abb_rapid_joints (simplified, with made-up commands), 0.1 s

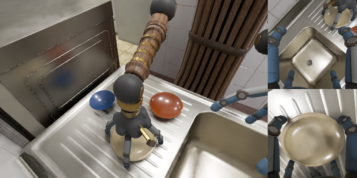R joints -24 35 -3 52 2 -87 83, 716 60 23, 0 0 -100, 55 -83 0, 195, tips 0 -110 179, 109 0 179, 0 110 179, -110 0 179. L joints 13 -1 13 128 25 -102 81, 574 357 241, 50 -20 -84, 5 -96 26, 195, tips 0 110 179, 110 0 179, 0 -110 179, -110 0 179. Torso joints 581. Camera 890 276 593, -46 -51 -73, -72 70 -4
T_ROB_R: MoveAbsJ [-23.9,35.1,-3.1,51.6,1.7,-86.7,82.7], v10, fine, tool0;
T_ROB_R: g_MoveTo 195.4;
T_ROB_R: Set_thumb [0.0,-109.6,178.9];
T_ROB_R: Set_index [109.4,0.0,179.0];
T_ROB_R: Set_middle [-0.1,110.0,178.8];
T_ROB_R: Set_ring [-109.8,-0.1,178.8];
T_ROB_L: MoveAbsJ [13.4,-1.1,12.6,127.8,24.5,-102.2,81.2], v10, fine, tool0;
T_ROB_L: g_MoveTo 195.4;
T_ROB_L: Set_thumb [0.0,109.8,178.8];
T_ROB_L: Set_index [109.9,0.0,178.8];
T_ROB_L: Set_middle [0.0,-109.8,178.8];
T_ROB_L: Set_ring [-109.8,0.0,178.8];
Set_torso [580.8];

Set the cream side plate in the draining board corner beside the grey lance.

T_ROB_R: MoveAbsJ [-23.8,35.0,-3.1,51.7,1.7,-86.6,82.6], v10, fine, tool0;
T_ROB_R: g_MoveTo 192.7;
T_ROB_R: Set_thumb [0.0,-104.6,178.9];
T_ROB_R: Set_index [104.4,0.0,179.0];
T_ROB_R: Set_middle [-0.1,104.0,178.7];
T_ROB_R: Set_ring [-103.8,-0.1,178.8];
T_ROB_L: MoveAbsJ [13.4,-1.1,12.7,127.7,24.5,-102.2,81.1], v10, fine, tool0;
